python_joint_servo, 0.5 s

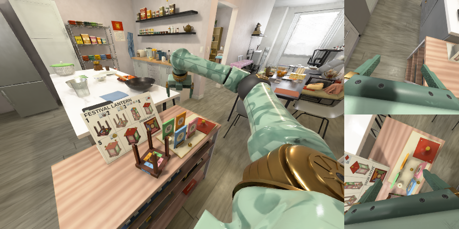R joints 114 68 -92 87 114 -118 -73, 532 -514 315, 24 -30 -92, -78 -63 0, 110. L joints 29 80 -4 133 94 -94 -107, 466 372 293, 67 0 -74, 0 -100 1, 110. Torso joints 316. Base. Head -45 33. Camera 138 -63 572, 59 -59 -54, -71 -71 0
right.servo_j([1.996, 1.185, -1.599, 1.525, 1.983, -2.054, -1.269])
right.gripper.move(0.110)
left.servo_j([0.498, 1.389, -0.064, 2.325, 1.633, -1.642, -1.873])
left.gripper.move(0.110)
torso.move(0.316)
base.move(0.000, 0.000, 0.000)
head.move(-0.783, 0.574)

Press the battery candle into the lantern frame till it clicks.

right.servo_j([1.946, 1.190, -1.582, 1.544, 1.990, -2.002, -1.404])
right.gripper.move(0.093)
left.servo_j([0.501, 1.388, -0.066, 2.324, 1.633, -1.643, -1.873])
